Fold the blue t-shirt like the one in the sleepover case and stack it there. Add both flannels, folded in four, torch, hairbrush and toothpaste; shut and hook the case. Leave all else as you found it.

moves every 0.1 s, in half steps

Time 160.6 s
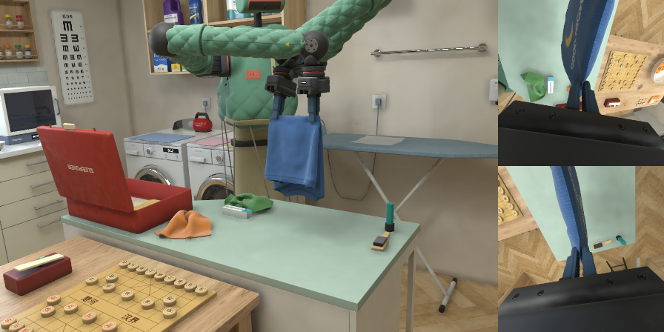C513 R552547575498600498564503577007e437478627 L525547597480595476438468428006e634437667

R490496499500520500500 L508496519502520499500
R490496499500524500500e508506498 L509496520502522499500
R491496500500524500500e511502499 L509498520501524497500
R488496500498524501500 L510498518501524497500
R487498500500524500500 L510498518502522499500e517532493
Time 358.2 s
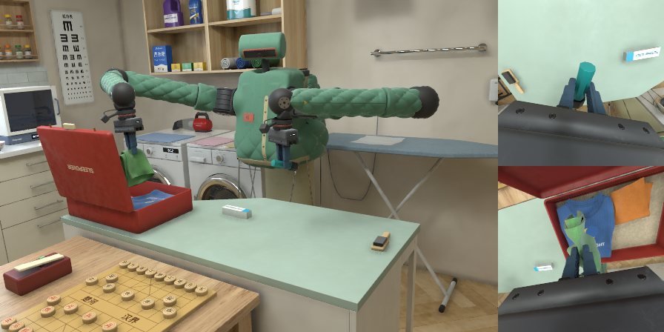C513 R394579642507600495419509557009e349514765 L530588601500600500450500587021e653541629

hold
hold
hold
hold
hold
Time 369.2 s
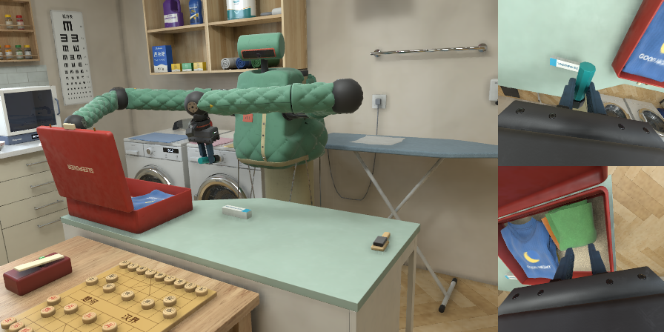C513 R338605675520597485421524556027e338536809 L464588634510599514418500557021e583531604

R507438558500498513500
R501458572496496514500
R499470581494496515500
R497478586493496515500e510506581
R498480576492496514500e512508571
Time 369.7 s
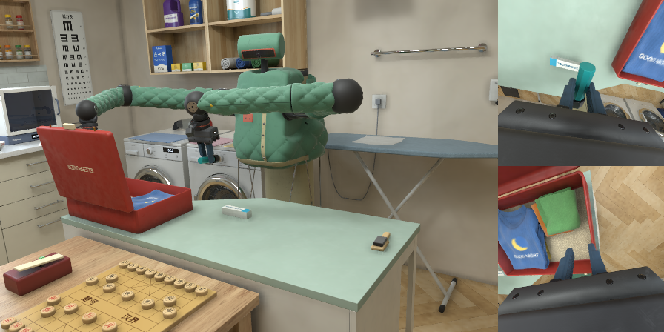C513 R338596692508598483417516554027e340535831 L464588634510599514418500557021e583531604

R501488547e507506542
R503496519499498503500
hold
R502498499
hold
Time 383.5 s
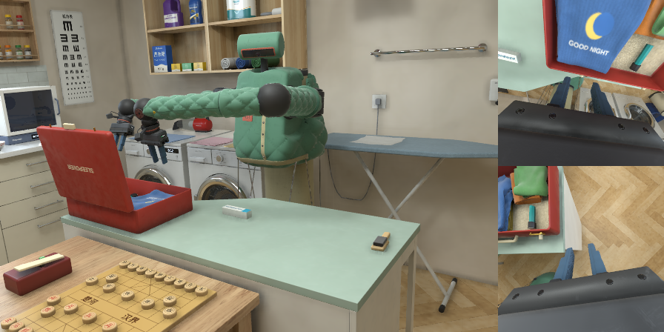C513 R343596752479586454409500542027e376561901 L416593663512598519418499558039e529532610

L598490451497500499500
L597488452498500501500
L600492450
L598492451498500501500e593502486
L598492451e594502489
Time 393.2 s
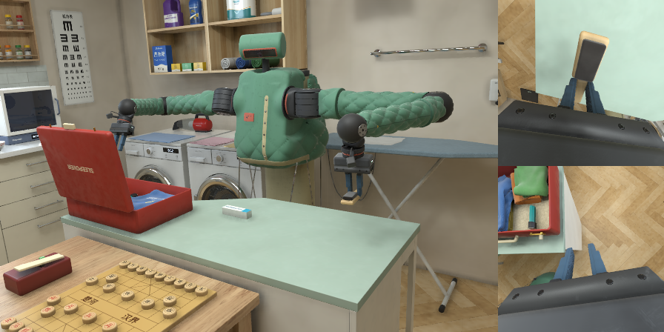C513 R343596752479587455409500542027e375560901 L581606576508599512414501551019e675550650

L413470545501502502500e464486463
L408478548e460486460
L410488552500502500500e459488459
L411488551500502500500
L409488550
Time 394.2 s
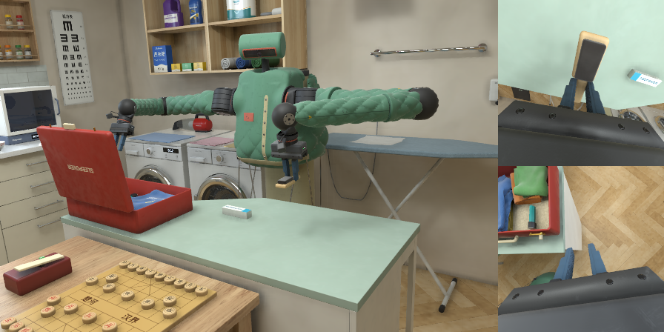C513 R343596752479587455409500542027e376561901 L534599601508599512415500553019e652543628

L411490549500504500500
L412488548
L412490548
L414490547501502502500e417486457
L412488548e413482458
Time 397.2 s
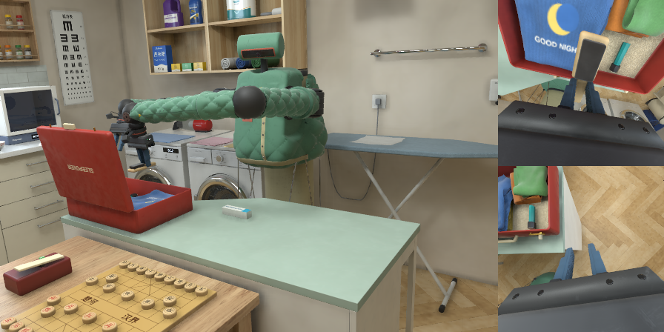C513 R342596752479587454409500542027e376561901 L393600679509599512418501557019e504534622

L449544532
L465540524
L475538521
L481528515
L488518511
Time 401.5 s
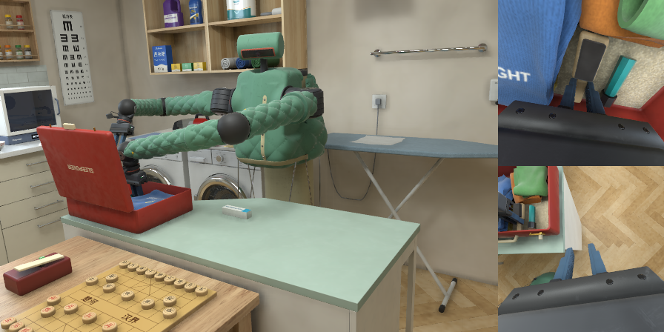C513 R342596752479586454409500542027e376560901 L382639686508599511418500557019e491557629

L503502501
L503502501
L503502501
L503502501
L503504501
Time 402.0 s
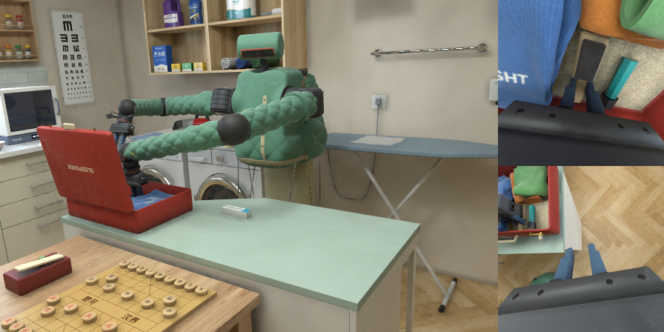C513 R342596752479586454409500542027e376560901 L382640686508599511418500557019e491557629

L503502501
L503496501
hold
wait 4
L502496499500500500513
hold
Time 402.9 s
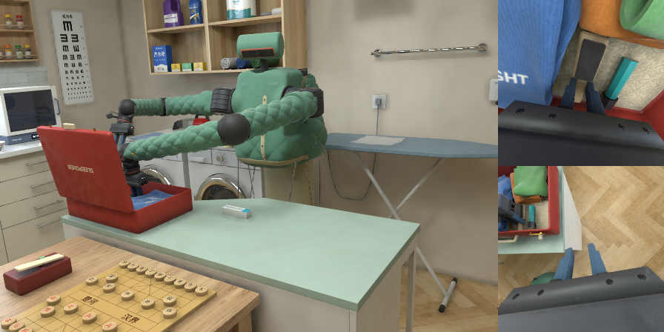C513 R342596752479586454409500542027e376560901 L382640686508599511418500557022e491558629

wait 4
L503498501
hold
hold
L503496501
hold
L503494501
L503484501
L502472499
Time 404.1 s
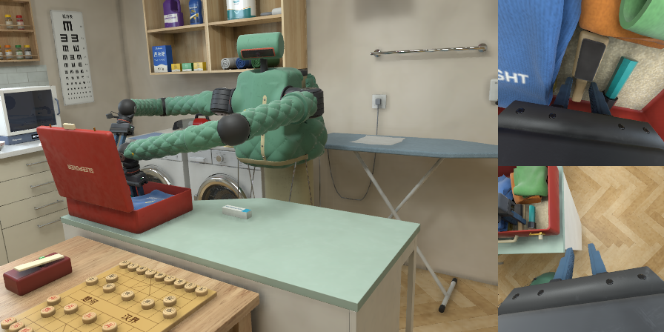C513 R342596752479586454409500542027e376560901 L382640686508599511418500557032e491557629

L501458497
L500448496
L501436493
L506424490500502500500e497464499
L517414486498506501500e507452496
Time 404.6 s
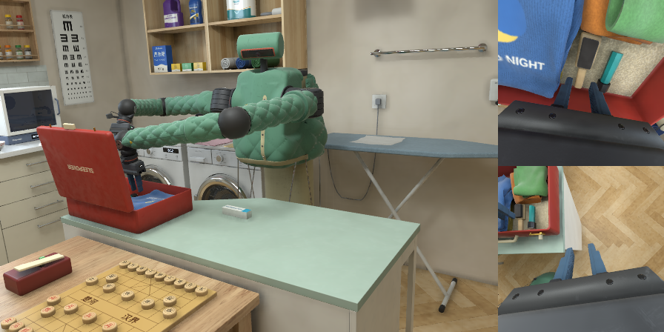C513 R342596752479586454409500542027e376560901 L381627685508599511418500558032e492550628

Re493498492 L524418485498508501500e512458493
L518448490
L508478498
hold
hold
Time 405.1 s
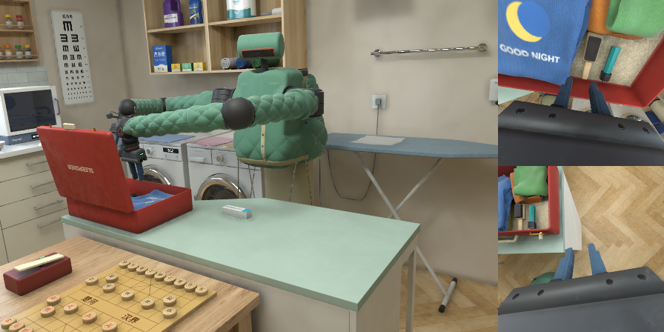C513 R343596752479586454409500542027e376560901 L384614682508599510421500561032e496543626

L521464488498506501521
L544432476496514502500
L565424469497522504500
L576440468499526503500e553472471
L579462466498532501500e559480470
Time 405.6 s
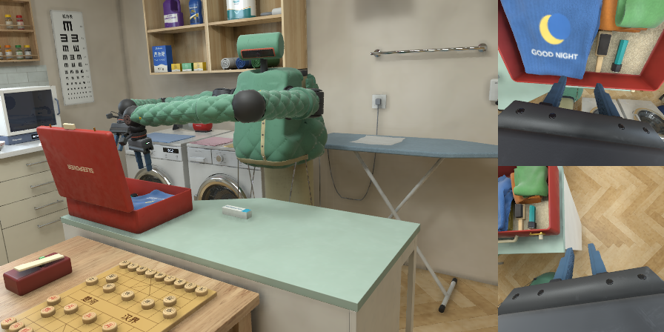C513 R343596752479586454409500542027e376560901 L396601676507599507430500571053e507536619

L580482467498534501500e559496470
L581496469498536501500e563504470
L584496466499536503500e566506471
L583498468501534502500e570504473
L583496468501534502500e569504476
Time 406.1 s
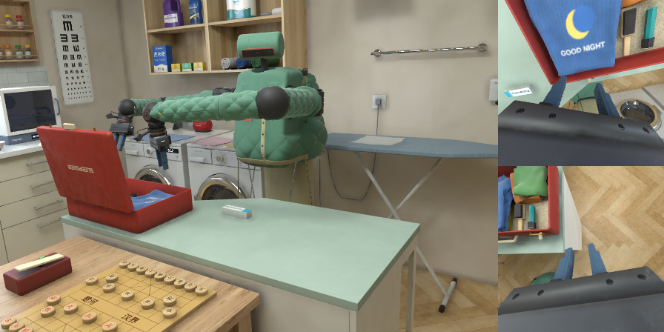C513 R342596752479586454409500542027e376560901 L417599667507600504456499590053e528534610

L581496469498536501500
L583496468498536501500
L583498468498536501500
L582498467501536502500
L582496467501536502500e579504486
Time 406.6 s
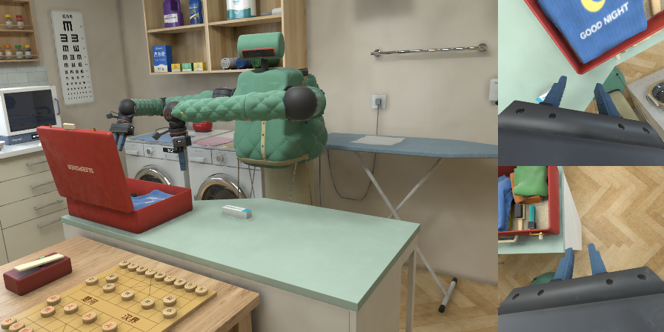C513 R343596752479586454409500542027e376560901 L436599660506600501484500599053e549536605

L580498467499534503500
L579498470499534503500
L582506471498536501500
L579510470498536501500
L579516470501536502500e582516501
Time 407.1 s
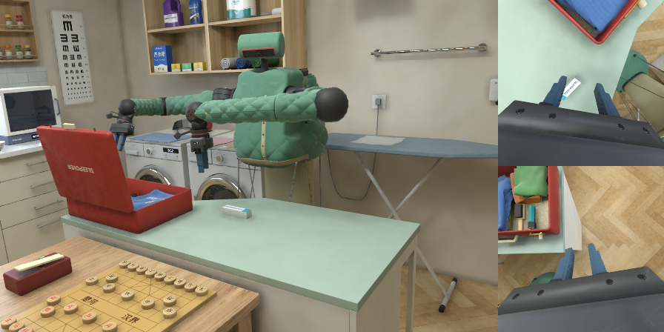C513 R343596752479586454409500542027e376560901 L459601650503600499520500598053e574538603

L578522471501534502500e582518503
L578528471501534502500e587524505
L576534472501534502500e580524509
L574540473501534502500e579526511
L565546478501528502500e570528512
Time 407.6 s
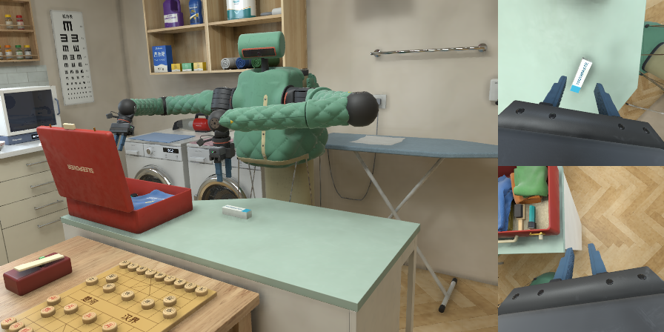C513 R343596752479586454409500542027e376560901 L477608643501600499547500588053e598543605

L549554482501520502500e547532511
Re493500495 L530552488500514500500e527528503
L517546493500508500500e510522501
L511536496
L511528499
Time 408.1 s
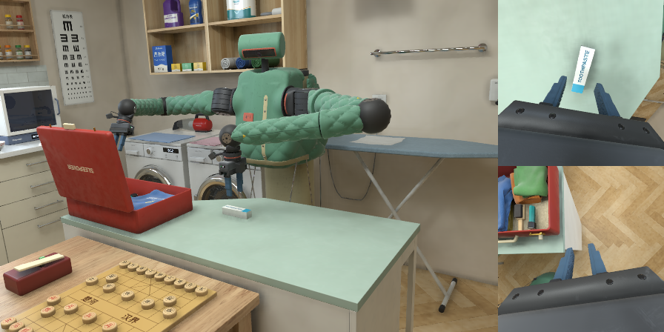C513 R342596752479587454409500542027e376560901 L486622640501600500560500580053e606549606

L506510499
hold
hold
L501498502500502500500
hold
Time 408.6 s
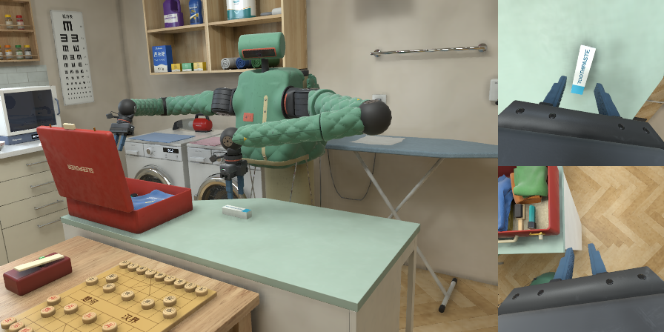C513 R342596752479586454409500542027e376560901 L486624639501600500560500580053e607550607

hold
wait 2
L503504501
L503512501
L502520499
L502526499
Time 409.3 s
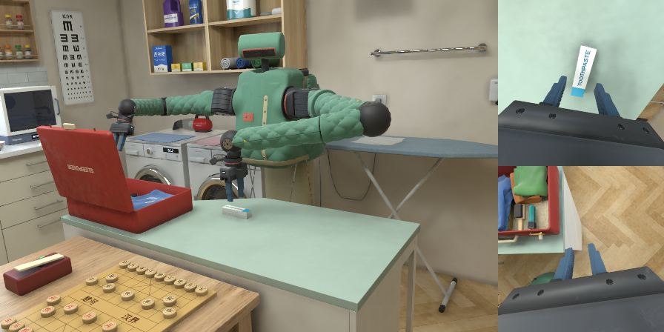C513 R342596752479586454409500542027e376560901 L486627639501600500560500580053e606552606

L503536501
L501540502
L501540502499498503500
L503532501
L502522499
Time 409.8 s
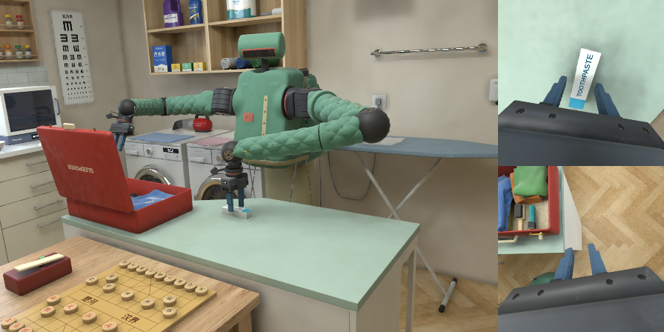C513 R342596752479586454409500542027e376560901 L486637640500600500560500580053e606557606

L502516499
Le492498498
L503500501
hold
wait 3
L503500501
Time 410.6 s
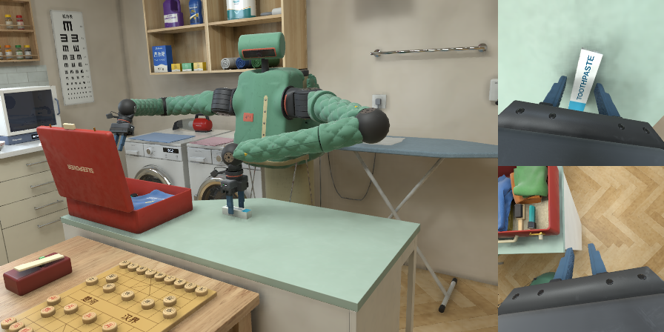C513 R342596752479586454409500542027e376561901 L486639639500600500560500580053e605557606

hold
hold
hold
L503498501500500500494
hold
hold
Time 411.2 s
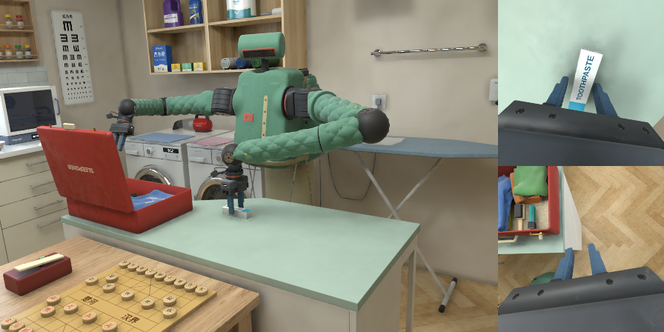C513 R342596752479586454409500542027e376561901 L486639640500600500560500580047e605557606

L502498499500500500494
hold
L503498501500500500494
hold
L503498501500500500494
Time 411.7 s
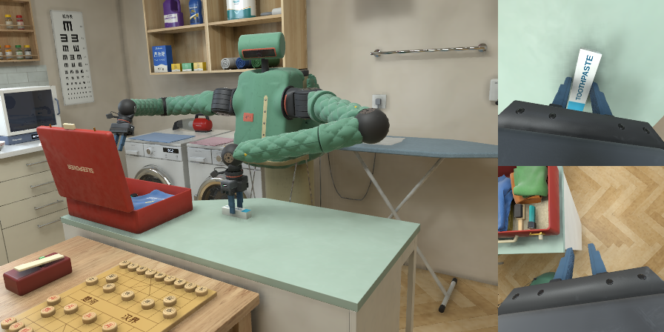C513 R342596752479586454409500542027e376561901 L486639639500600500560500580031e605557606

hold
L503498501500500500494
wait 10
L500488500
L500476500
L501460502
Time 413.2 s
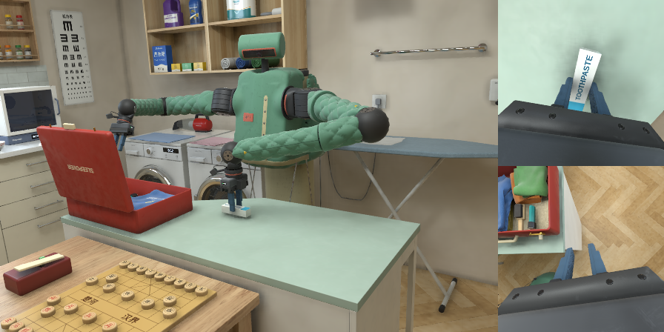C513 R342596752479586454409500542027e376561901 L486637639500600500560500580031e605556606

L499450503501498502500
L496436505501496502500
L489428506500492500500
Re493496495 L474420512500488500500e466464491
L458418519500482500500e448460488
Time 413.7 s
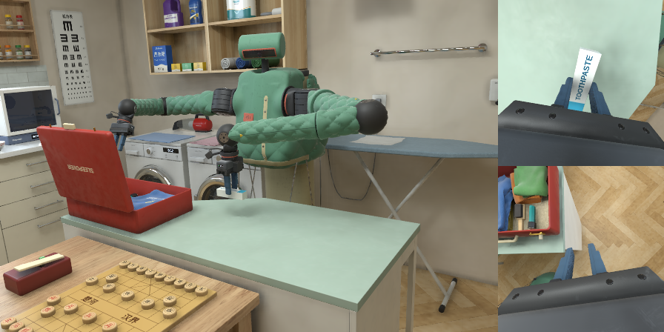C513 R343596752479586454409500542027e376560901 L482619641500600500554500584031e603549606

L441426525500476500500e426466486
L429434529500470500500e410474485
Re493494492 L424442532500468500500e406474487
L424448532501468502500e400474493
L421458534500468500500e397482495
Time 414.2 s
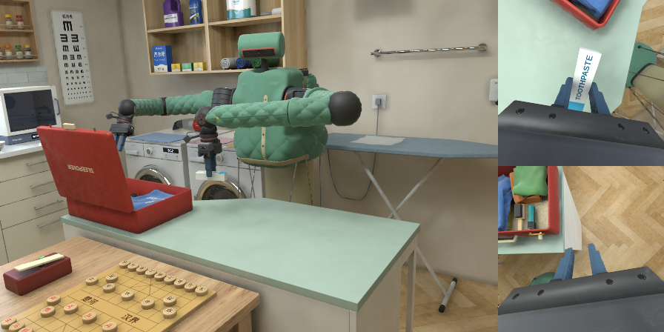C513 R342596752479587455409500542027e376560901 L462603649500600500528500596031e582541603

L417462536500468500500e394480499
L414474538501468502500e394486503
L410482540501466502500e392488507
L411490542501466502500
L409492543498466501500
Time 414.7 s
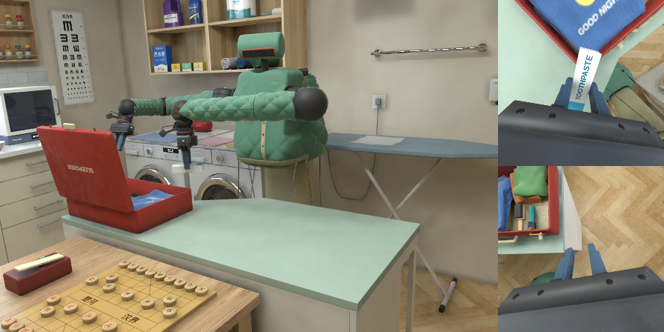C513 R342596752479587454409500542027e376560901 L438599660500600500498500600031e554536604

L411496542498466501500
L409494543501466502500e393498525
L410494540501468502500
L412494539499468503500
L411494542499466503500
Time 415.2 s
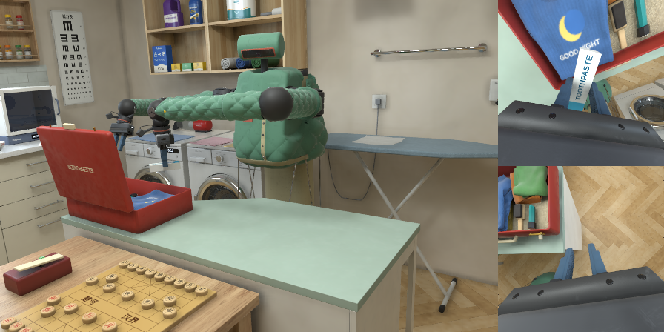C513 R342596752479587454409500542027e376561901 L413598670500600500468500595031e528535610

L411494542501466502500e400498541
L413494541500468500500
L411492542500468500500
L411492542499468503500
L413494541499468503500e407502555
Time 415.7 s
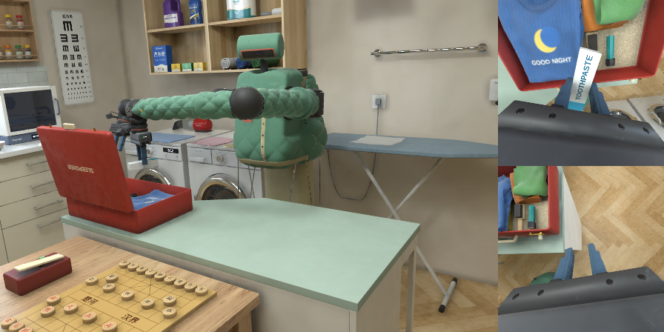C513 R342596752479587454409500542027e376561901 L391597680500600500443500582031e504535622

L413496541499468503500e407500560
L413500541501468502500
L416514542501470502500
L422526541498476501500
L433534536498482501500e427526563
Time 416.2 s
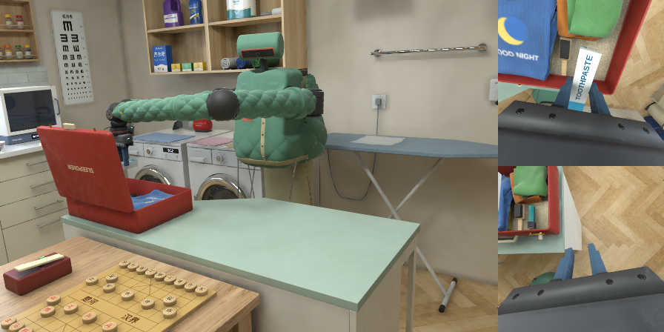C513 R342596752479587454409500542027e376560901 L366601692501600500422501563031e483536637

L448540531499488503500e440528553
L461538524501492502500
L470534521
L478526514501496502500
L486516512
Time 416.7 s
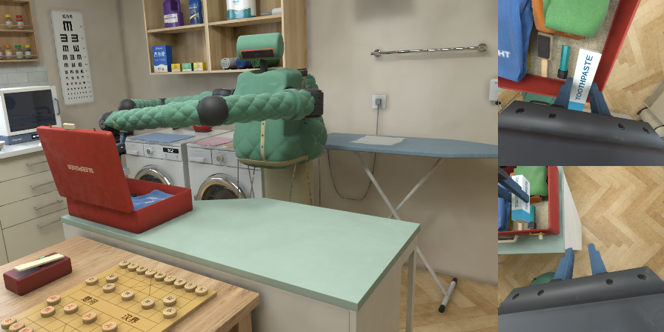C513 R342596752479587454409500542027e375561901 L356611698500600501418500558031e473542646

L496506505
L501500502498500501500
hold
hold
hold
L503504501
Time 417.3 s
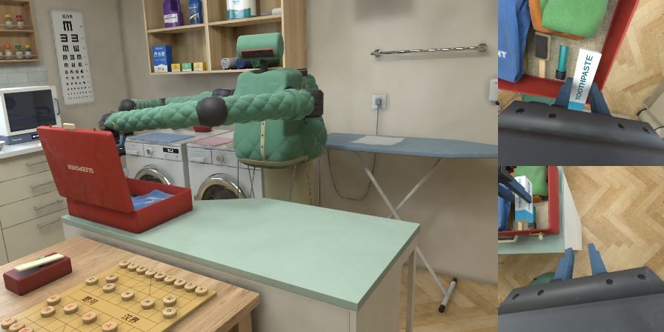C513 R342596752479586454409500542027e375561901 L356611698499600500418500558031e472543646

L503514501
L503524501
L503530501
L503542501e484530513
L503550501e485534515
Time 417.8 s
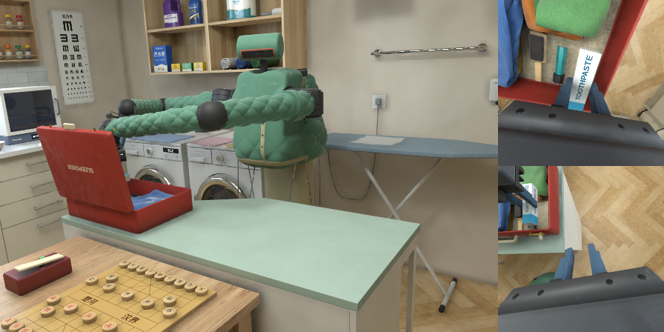C513 R342596752479586454409500542027e376560901 L356619698500600500418500558031e472547647

L503554501500500500500e484536516
Re493500492 L503556501e486542517
L503544501e485536518
Re495486496 L503534501e488530516
L505530502e490530515
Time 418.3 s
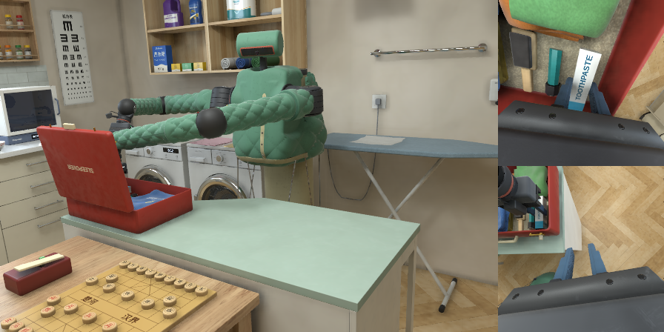C513 R342596752479586454409500542027e376558901 L356633698500600500418500558031e471554648

Re494512494 L503520501e489526513
L502502499e491512512
Le489514513
Re493498492
hold
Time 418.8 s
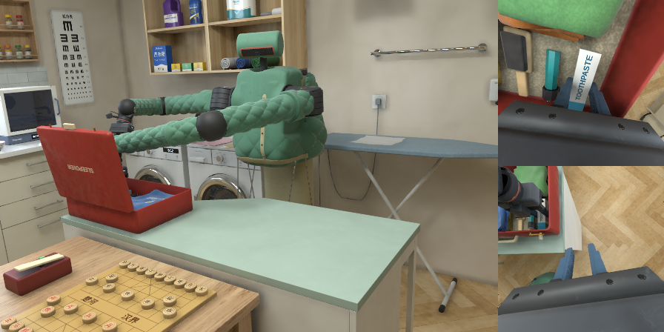C513 R342596752479586454409500542027e376559901 L356636698500600500418500558031e471556648

L503498501
hold
hold
hold
L503498501
L503500501
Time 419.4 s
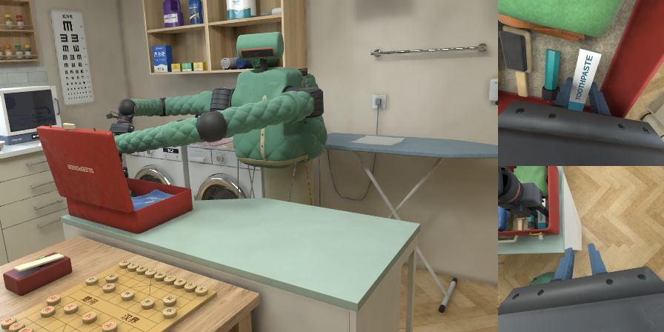C513 R342596752479586454409500542027e376560901 L356636698500600500418500558031e471557648

L503502501502498499500
L503502501
L503502501500500500500e489506513
Re495496496 L503502501e487504514
L504502500
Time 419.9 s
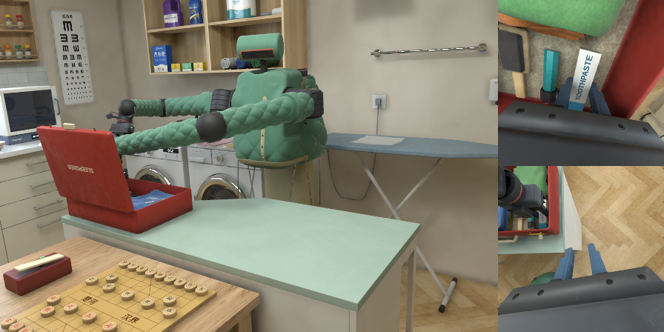C513 R342596752479587455409500542027e376561901 L356638698500600500418500557031e470557648

R503496501e495502496 L503496501
Re494508494
R503498501
hold
hold
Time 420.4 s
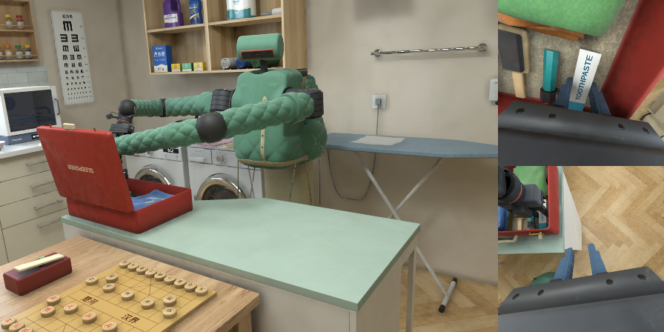C513 R342596752479586454409500542027e376562901 L356638699500600500418500557031e470558648

hold
L504496498500500500510
L504496498500500500508
hold
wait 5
L504486503
